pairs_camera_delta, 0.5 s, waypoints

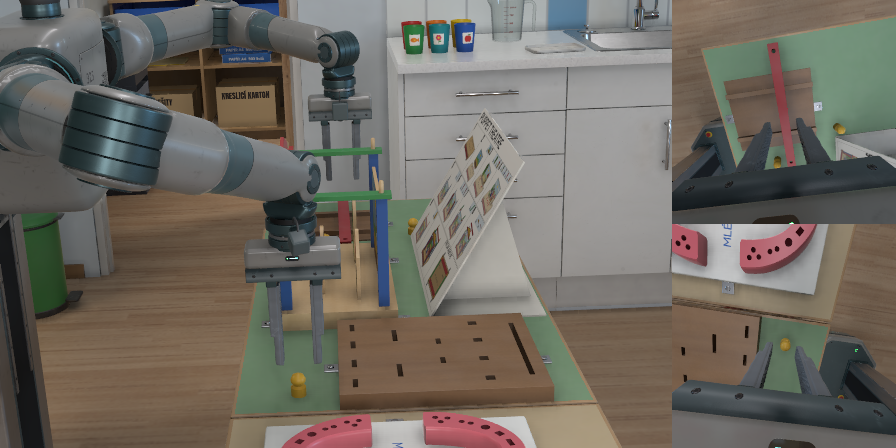R -52 182 1439, 4 95 31, -100 4 0, 41. L 14 -106 2143, 4 95 31, 100 -4 -1, 45. Base. Camera 660, -4 -95 -31

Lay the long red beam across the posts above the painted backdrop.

R: position x=+0 y=+0 z=+0 | L: position x=+2 y=+91 z=+30 rotation rx=+0.0 ry=-0.5 rz=-0.2 | base forward=+0 left=+0 turn_left=+0.0
